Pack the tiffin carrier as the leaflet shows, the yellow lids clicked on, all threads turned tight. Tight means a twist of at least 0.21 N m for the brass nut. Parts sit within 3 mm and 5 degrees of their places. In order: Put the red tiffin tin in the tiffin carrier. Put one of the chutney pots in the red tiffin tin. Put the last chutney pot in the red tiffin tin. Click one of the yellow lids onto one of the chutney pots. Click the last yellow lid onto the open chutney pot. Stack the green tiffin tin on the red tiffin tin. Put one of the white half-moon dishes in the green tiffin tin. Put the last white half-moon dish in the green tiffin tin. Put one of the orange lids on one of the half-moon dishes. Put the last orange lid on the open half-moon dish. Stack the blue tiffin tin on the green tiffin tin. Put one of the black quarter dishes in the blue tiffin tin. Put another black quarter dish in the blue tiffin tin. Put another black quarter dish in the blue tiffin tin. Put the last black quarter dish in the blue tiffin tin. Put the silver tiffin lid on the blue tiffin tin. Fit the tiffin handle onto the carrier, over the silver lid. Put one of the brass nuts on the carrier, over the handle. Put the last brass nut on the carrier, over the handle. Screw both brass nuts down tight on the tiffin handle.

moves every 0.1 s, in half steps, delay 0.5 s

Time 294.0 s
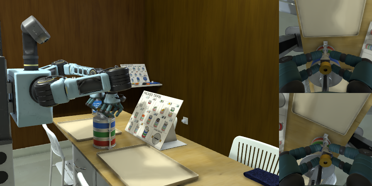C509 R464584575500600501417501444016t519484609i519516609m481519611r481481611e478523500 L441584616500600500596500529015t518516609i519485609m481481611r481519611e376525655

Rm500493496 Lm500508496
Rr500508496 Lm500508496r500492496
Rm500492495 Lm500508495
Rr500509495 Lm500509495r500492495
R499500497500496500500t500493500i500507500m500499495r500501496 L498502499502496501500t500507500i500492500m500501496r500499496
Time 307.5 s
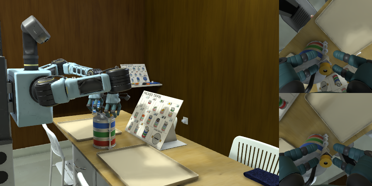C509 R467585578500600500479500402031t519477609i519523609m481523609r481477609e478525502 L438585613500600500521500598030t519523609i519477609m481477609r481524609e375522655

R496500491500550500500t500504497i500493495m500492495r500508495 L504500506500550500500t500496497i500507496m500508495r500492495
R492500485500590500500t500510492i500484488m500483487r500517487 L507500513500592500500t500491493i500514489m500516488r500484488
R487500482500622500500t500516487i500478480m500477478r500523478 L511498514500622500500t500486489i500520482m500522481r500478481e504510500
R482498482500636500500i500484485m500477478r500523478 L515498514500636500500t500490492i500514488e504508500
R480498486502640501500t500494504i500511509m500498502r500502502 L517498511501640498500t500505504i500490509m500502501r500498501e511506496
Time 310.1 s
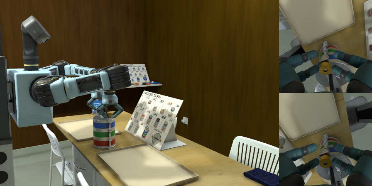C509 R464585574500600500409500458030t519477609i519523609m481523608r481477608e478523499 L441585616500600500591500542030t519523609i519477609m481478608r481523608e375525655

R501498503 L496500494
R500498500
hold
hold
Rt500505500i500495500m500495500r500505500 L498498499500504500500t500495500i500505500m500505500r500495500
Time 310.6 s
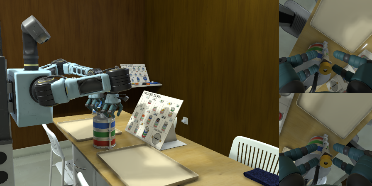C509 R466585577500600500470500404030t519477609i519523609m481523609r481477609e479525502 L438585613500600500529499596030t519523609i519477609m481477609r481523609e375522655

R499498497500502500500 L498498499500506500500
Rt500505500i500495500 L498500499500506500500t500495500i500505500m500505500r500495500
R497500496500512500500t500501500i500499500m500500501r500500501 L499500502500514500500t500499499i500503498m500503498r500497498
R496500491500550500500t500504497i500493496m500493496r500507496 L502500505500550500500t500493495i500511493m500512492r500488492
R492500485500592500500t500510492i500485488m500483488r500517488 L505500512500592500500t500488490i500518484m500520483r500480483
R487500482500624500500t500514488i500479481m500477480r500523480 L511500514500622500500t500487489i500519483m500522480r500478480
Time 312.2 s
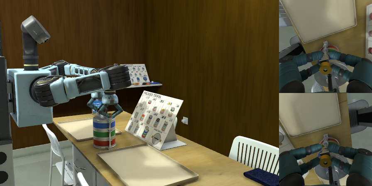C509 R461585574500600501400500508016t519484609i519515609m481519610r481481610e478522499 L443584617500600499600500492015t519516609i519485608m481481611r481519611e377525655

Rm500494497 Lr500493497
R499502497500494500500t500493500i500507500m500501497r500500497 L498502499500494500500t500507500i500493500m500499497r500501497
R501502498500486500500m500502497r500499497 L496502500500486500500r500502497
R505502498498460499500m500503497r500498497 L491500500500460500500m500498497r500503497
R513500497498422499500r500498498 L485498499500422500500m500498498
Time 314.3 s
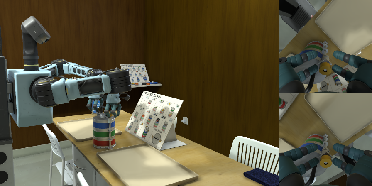C509 R467585577500600500479500402030t519477609i519523609m481523609r481477609e479527502 L438585613500600500521500598030t519523609i519477609m481476609r481523609e375522655

R497500496501510498500t500507495i500489493m500488492r500512492e499492497 L499500502500514500500t500496497i500507496m500507496r500492495
R496500491500548500500t500512490i500482484m500480483r500520483 L502500505500550500500t500490493i500515489m500517488r500483488
R492500485502592501500t500513489i500481482m500477479r500522479 L505500512500592500500t500486488i500520481m500523479r500477479
R487498482502626501500t500508493i500490493m500480483r500520483 L511498514500622500500t500491492i500514488m500521482r500480482
R482498482500640500500t500493504i500513509m500498501r500501501 L515498514500636500500t500506504i500489509m500502501r500499501e507508499
R479498485500644500500i500514510r500501502 L517498511501640498500e511506496
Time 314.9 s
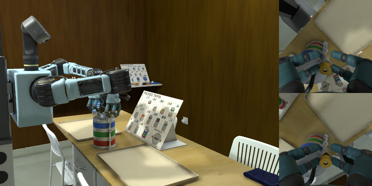C509 R467585577500600500479500402019t519482608i519517608m481519609r481481609e479526502 L438585613500600500524500597019t519518609i519482609m481480609r481519609e374522655

R476498490500644500500m500497501r500502502 L521498508501642498500m500503501r500498501e513506496
R476500495500644500500m500496500r500504500 L521500504500642500500m500504500r500496500e519510494
R477502497501638503500m500495499 L521502499500636500500m500505499e519510494
R483502498501600503500r500505499 L514502498500598500500r500495499
R489502499m500494498r500506498 L507502499501554498500m500506498r500495498
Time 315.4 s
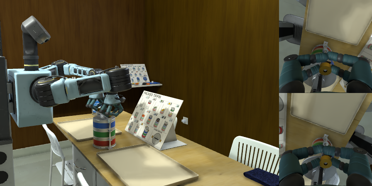C509 R464585574500600500414500449008t519486607i519510605m481519610r481481609e479524499 L440585616500600499587500550007t519513608i519490605m481481610r481519610e375524655

Lr500494498
Lm500506498r500494497
Rm500493497r500507497 Lm500507497r500493497
R498502499498500499500 Lr500493496
Rm500493496r500508496 Lr500492496
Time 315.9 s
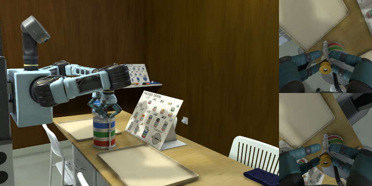C509 R461585574500600501404500529016t519484609i519516609m481519611r481481611e478522499 L444585617500600499596500471016t519516609i519484609m481481611r481519611e378526654

Rm500492496 Lm500508496
Rr500509495 Lr500492495
R499502497500496500500t500493500i500507500m500500496r500501495 L498502499500494500500t500507500i500493500m500501496r500499496
R501502498500488500500m500501496r500500495 L496502498500488500500m500500496r500500495
R505500498500462500500m500501496r500500496 L491500500500462500500t500506500m500499496r500500496
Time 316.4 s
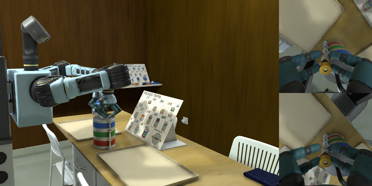C509 R460585574500600500405500531016t519484609i519516609m481518611r481481611e478522500 L444585617500600500595500469016t519516609i519484609m481482611r481519611e378526654

R513498497500422500500i500503500m500501497r500500497 L485498499502422501500m500499498r500501497
R516496499500388500500m500502499r500499499e502506496 L479498498502388501500m500499499
R520498501500368500500 L476498495500368500500m500498500r500501500
R520498505500362500500m500502500r500499500 L478498491500362500500r500501500
R518500509501360498500m500501501r500499501 L479498487500360500500m500498501r500501501e490486502
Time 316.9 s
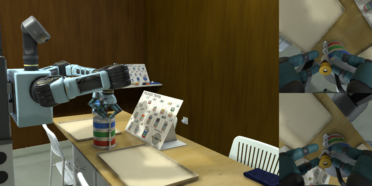C509 R461585574500600500402500520029t519477609i519522609m481520607r481480607e478522500 L444585617500600500598500480029t519523609i519477609m481480607r481520607e378526655

R515498514501360498500m500501502r500498502 L483498485500360500500m500498502r500502502e496484498
R512498517501360498500m500501502 L485498481500360500500m500499502e499484497
R508498515499384497500 L488498483500384500500
R504500509499426497500r500499501 L492500489500426500500
Lr500500501
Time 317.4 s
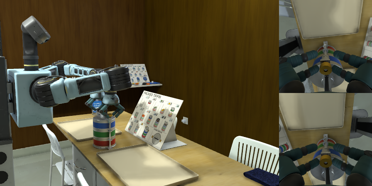C509 R465585575499600500420500441031t519477609i519523609m481522607r481479607e479524499 L440585616500600500580500559030t519523609i519477609m481478607r481522607e375524656

L497500496
hold
hold
Rt500505500i500495500m500495500r500505500 L498498499500504500500t500495500i500505500m500505500r500495500
L498498499500506500500
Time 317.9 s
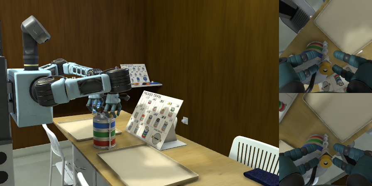C509 R467585577500600500478500402031t519477609i519523609m481523609r481477609e479526502 L438585613500600500522500598030t519523609i519477609m481477609r481523609e375522655

R498498499500502500500t500505500i500495500m500495500r500505500 L500498500500508500500t500495500i500505500m500505500r500495500
R497498496500510500500t501500500i500499500m500499500r500501500 L500500500500514500500t500499498i500503498m500503498r500497498
R496498491502550501500t500504497i500493496m500492495r500507495 L502500505500550500500t500493494i500511492m500512491r500488491
R492500485502592501500t500510492i500485488m500483487r500517487 L505500512500590500500t500488490i500518484m500520483r500480483
R487500482502624501500t499515487i500479480m500477478r500523478 L511498514500622500500t500486489i500520482m500523478r500477478
R482498482500638500500t500511490i500484486m500477479r500522480e498486490 L515498514500636500500t500491492i500510493m500521482r500479482
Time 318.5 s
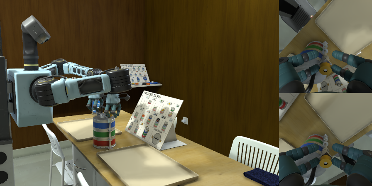C509 R467585577501600500479500402022t519481609i519519609m481520609r481480609e479526502 L438585613500600500523500597021t519519609i519481609m481480609r481520610e375522655

R479498485499644502500t500494504i500510509m500498502r500501502e496482494 L519498512500642500500t500507505i500487510m500501502r500498502e513508497
R477498488501646503500m500498502 L521498508500642500500t500508504i500486510e516508495
R474500494502644501500 L521498504500642500500t500507504m500502502e516506495
R477502497500636500500m500496500r500504500 L521500499501636498500m500504500r500496500e520506492
R482502500499598502500m500495499 L514502498501598498500r500495499
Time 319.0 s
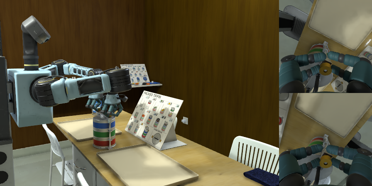C509 R465585575501600500427501432000t519491605i519503599m481518608r481483608e479525500 L439585616500600500574500567000t519509605i519498599m481483608r481518608e375525656

R489502499499554502500r500505499 L508502497501554498500m500505498
Rm500495498r500506498 Lr500494497
Rm500494498 Lm500506497
Rm500494497r500507497 Lr500494497
Lm500507497r500493496
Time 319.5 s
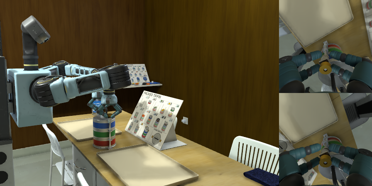C509 R461585574501600501401500516016t519484609i519515609m481519611r481481611e478521500 L443585617500600500599500484016t519516609i519484609m481481611r481519611e378526655

R499502497500496500500t500493500i500508500m500502497r500500497 L498502499500494500500t500507500i500493500m500499497r500501497
R501502498500490500500r500499497 L496500500500488500500m500498497r500502496
R505500498498462499500m500503497r500498497 L491500500500462500500m500498497r500502497
R513498497498422499500r500498498 L485498499500422500500m500498498r500502498
R516498499498388499500m500502499 L479498498500388500500m500498499r500502500
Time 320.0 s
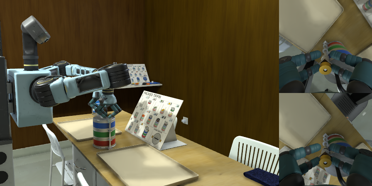C509 R460585574500600500405500531016t519484609i519516609m481518611r481481611e478521500 L444585616500600500595500469016t519516609i519484609m481481611r481518611e378526654

R520498501500370500500m500502501r500498501 L478498496500368500500m500498501r500502501
R520498505500362500500 L478500491500362500500r500502502
R518498509500360500500 L479500487500360500500e494484499
R515498514501358498500 L481498484500360500500
R512500517501360498500e499504515 L485498481500360500500
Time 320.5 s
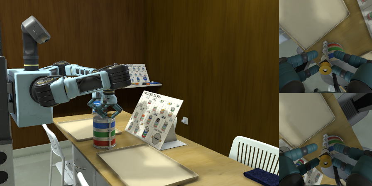C509 R463585574500600500401500486031t519477609i519524609m481522608r481478608e478523499 L442585617500600500599500514030t519523609i519477609m481478607r481522608e376526655

R509500513501384498500e499504515 L488498483499384502500
R504498509501426498500 L493498487499426502500
hold
hold
R498500499500498500500 L498500499
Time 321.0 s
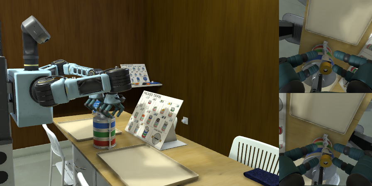C509 R466585576500600500449500414031t519477609i519524609m481523609r481477609e479526501 L439585614501600500551500586030t519523609i519477609m481477609r481523609e374523655

hold
hold
hold
hold
R498498499500498500500t500505500i500495500m500495501r500505501 Lt500495500i500505500m500504500r500495500
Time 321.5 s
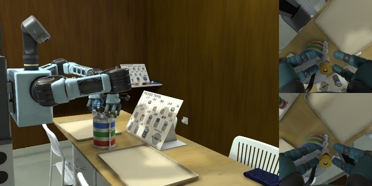C509 R467585578500600500480500402031t519477609i519524609m481523609r481477609e479526502 L438585613500600500521500598030t519523609i519477609m481477609r481523609e375522655

R498498499500496500500 L498498499501502498500
R498498499500498500500t500505500i500495500m500495500r500505500 L498498499501504498500t500495500i500505500m500504500r500495500
R499500497500510500500t500502499i500497498m500497498r500503498 L499498502500514500500t500496500i500504500m500504500r500496500
R496500491500550500500t500507494i500489492m500488491r500512491 L502500505500550500500t500496497i500506496m500507496r500492495
R492500485500594500500t500512490i500482485m500480483r500520483 L505500512500592500500t500491492i500514489m500516488r500484487
R487498480502626501500t500512490i500481484m500478481r500522481 L511500514500624500500t500488489i500518484m500521482r500479481
R483498480502640501500t500507494i500491494m500480484r500519484 L515498514500638500500t500493494i500511491m500518486r500482485
R479498485502644501500t500493504i500512509m500498501r500501501e497484492 L517498511500642500500t500506504i500490509m500502502r500498501
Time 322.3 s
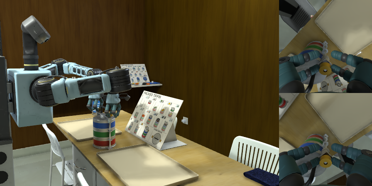C509 R467585578500600500480500402021t519482609i519519609m481520610r481481610e479526502 L438585613500600500523500597019t519517609i519482609m481480609r481519610e374522655

R477498488500646500500 L521498508501644498500i500487510
R474498494500646500500t500494504m500497501r500502501 L521498504501644498500t500506504m500503502e517504493
R475500496499640502500i500506504m500496500 L521500499500636500500m500505500
R482502500499600502500m500495499r500504499 L514502498500598500500m500505499r500496499
R489502499499556502500m500495499r500505499 L508502497500554500500m500505498r500495498
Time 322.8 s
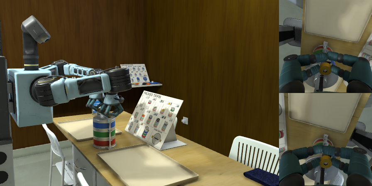C509 R464585574500600501410500457004t519488606i519507603m481519609r481482609e479524499 L441585616500600499591501542004t519512607i519492603m481481609r481518609e375525656

Rm500495498r500506498 Lm500506498r500494498
Rm500494498 Lm500506497
R499502497500500500500r500507497 Lm500507497
Rm500494497 Lr500493497
Rr500508497 Lm500507496
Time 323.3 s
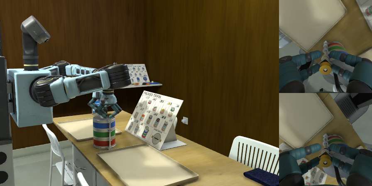C509 R460585574500600500404500528016t519484609i519516609m481518611r481481611e478521500 L444585617500600499596500472016t519516609i519484609m481481611r481519611e378526654

R501502498500494500500t500493500i500507500m500501497r500501497 L498500499501494498500t500507500i500493500m500500496r500501497
R501502498500486500500m500502497r500500497 L496500500501482498500m500499496
R505500498500460500500m500503497r500499497 L491500500500454500500i500494500m500499496r500502497
R513498497500422500500m500502498r500499498 L485498499500418500500m500499498r500502498
R518498500498388499500m500502499r500498499 L479498498502388501500m500499499r500502499
R520498501499368497500m500502501r500498499 L476498495502372501500m500498500r500502501
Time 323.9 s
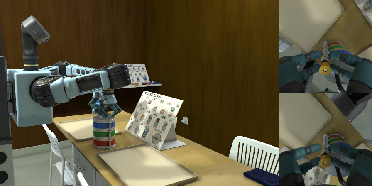C509 R460585574500600500405500531019t519482609i519517609m481519610r481481610e478521500 L444585617500600499595500470019t519518609i519483609m481481610r481519610e378526654

R520500505501362498500r500498500e502510505 L478500491500366500500r500502502e490488502
R518500509500362500500r500498501 L479500487500362500500m500499501e494484499
R515498514500360500500 L483498485500362500500m500499502
R512498517501360498500 L485498481500362500500
R508498515501384498500r500500501 L488498483500386500500
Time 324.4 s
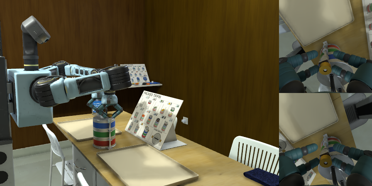C509 R463585574500600500403500476030t519477609i519523609m481522608r481478608e478524499 L441585617500600500597500526030t519523609i519477609m481478607r481522608e376525655

R504500509501428498500 L493500487500428500500
R501500503500466500500
hold
R498498499
L498498499
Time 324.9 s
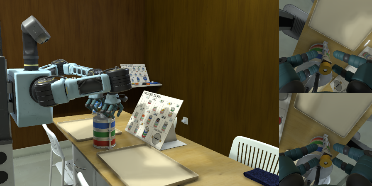C509 R466585577500600500465500406030t519477609i519523609m481523609r481477609e479526501 L438585614500600500534500594030t519523609i519477609m481477609r481523609e375523655

Rt500505500i500495500m500495500r500505500 Lt500495500i500505500m500505500r500495500
R499498497501504498500 L498498499500502500500
Rt500505500i500495500r500505500 L498498499500504500500t500495500i500505500m500505500r500495500
R497500496500506500500t500502499i500497499m500498499r500503499 L498498499500506500500t500499498i500503498m500503498r500497498
R497500496500514500500t500507495i500489492m500488492r500512492 L499500502500514500500t500493495i500511492m500512492r500488492
R496500491500550500500t500512490i500482485m500480484r500520484 L504500506500550500500t500488490i500518485m500520484r500480484
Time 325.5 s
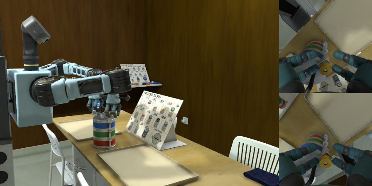C509 R467585578500600500480500402028t519478609i519522609m481522609r481478609e479526502 L438585613500600500521500598028t519522609i519478609m481478609r481522609e375522655

R492500485500592500500t500512490i500482484m500479482r500521481 L507498513500592500500t500487490i500518484m500522481r500478481
R487498482500624500500t500496503i500507506m500498501r500502501e499486488 L511498514500624500500t500493494i500509494m500519484r500481484
R482498482502638501500e498484490 L515498514500638500500t500507504i500488509m500502501r500499501
R479498485502642501500m500497501e497482492 L519498512500642500500r500498501
R477502488500642500500m500496500r500504500 L521498508500642500500i500488509m500503501
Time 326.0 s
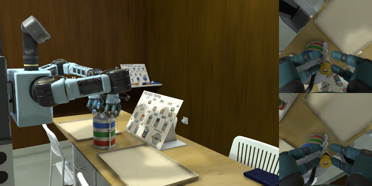C509 R467585577500600500474500403011t519486606i519513605m481518608r481482609e479526501 L438585613500600500526500596011t519515606i519487605m481482609r481518608e375523655

R477502493499642502500m500495500 L521500502500642500500r500496500
R477502497499636502500m500495499r500505499 L521500499500634500500m500505499e520506492
R482502500499598502500r500506497 L514502498501598498500r500495498e514502494
R489502499500554500500m500494497 L508502497501554498500m500506498
Lm500506497r500494497
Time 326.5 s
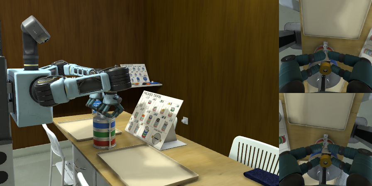C509 R464585574500600501409501459014t519484609i519515608m481519610r481481610e478523499 L441585616500600500591500541011t519515608i519488607m481481610r481519610e376525655

Rr500507496 Lm500507497
Rm500493497 Lr500493497
Rr500508496 L498500499m500507496
R499500497500496500500t500493500i500507500m500501496r500501496 L498500499500494500500t500507501i500493500m500500497r500501497
R501502498500488500500m500502496r500500496 L496500500500486500500t500507500m500499496
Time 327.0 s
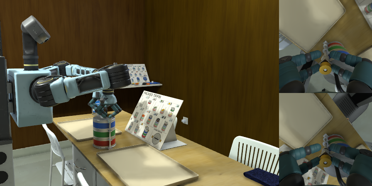C509 R460585574500600500405500530016t519484609i519516609m481518611r481481611e478521500 L444585617500600500595500470016t519516609i519484609m481481611r481519611e378526654

R505500498500460500500m500502496r500499496 L491500500500460500500t500506500m500498497r500502497
R513498497500422500500i500503500m500502498r500499497 L485498499500422500500r500502498
R516498499500388500500 L479498496500388500500m500498499r500502498
R520498501498370499500m500502500r500498500 L478498496500370500500m500498500r500502500
R520500505498362499500m500502501r500498502 L478500491500364500500m500498501r500502501e490490502
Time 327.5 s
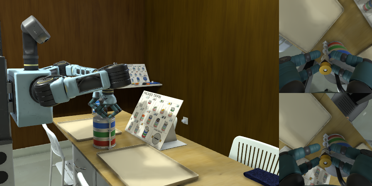C509 R460585574500600500404500529026t519479609i519520609m481520609r481480609e478522500 L444585617500600500596500472025t519521609i519480609m481480609r481520609e378526655

R520498510499360497500m500501502r500498502 L479500489500360500500m500499502r500501502e491484500
R515498514500360500500m500501502 L481500484500360500500
R512498517500360500500r500499501e499506515 L485498481500360500500
R506500514500384500500 L488498483500384500500
R504500509501426498500 L493498487500426500500
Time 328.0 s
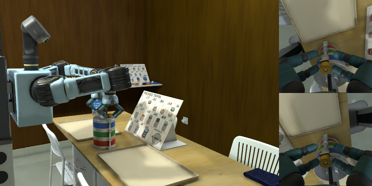C509 R464585574500600500409500458030t519477609i519523609m481522607r481478607e479524499 L441585616500600500591500542030t519523609i519477609m481478608r481523608e375525656

hold
R500498500
hold
hold
Rt500505500i500495500m500495500r500505500 L498500499499504502500t500495500i500505500m500505500r500495500
